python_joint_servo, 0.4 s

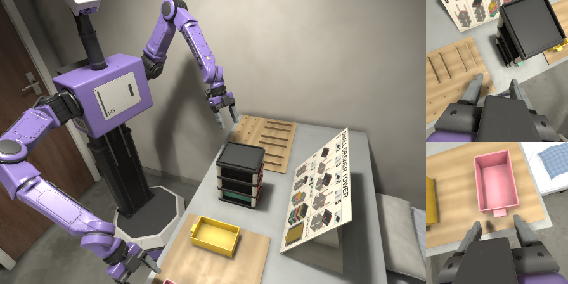R joints 103 52 42 75 -67 -27 14, 664 -408 60, 55 10 -83, 16 -99 -1, 72. L joints 155 16 11 113 -24 -23 11, 559 199 238, 45 -16 -88, -34 -94 0, 60. Torso joints 767. Base. Camera 1047 -519 821, -50 61 -62, 81 59 -7
right.servo_j([1.800, 0.915, 0.739, 1.302, -1.171, -0.468, 0.239])
right.gripper.move(0.072)
left.servo_j([2.709, 0.285, 0.200, 1.964, -0.423, -0.398, 0.192])
left.gripper.move(0.060)
torso.move(0.767)
base.move(0.000, 0.000, 0.000)

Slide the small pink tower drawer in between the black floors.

right.servo_j([1.772, 0.911, 0.758, 1.259, -1.139, -0.463, 0.197])
left.servo_j([2.708, 0.286, 0.200, 1.963, -0.422, -0.399, 0.192])
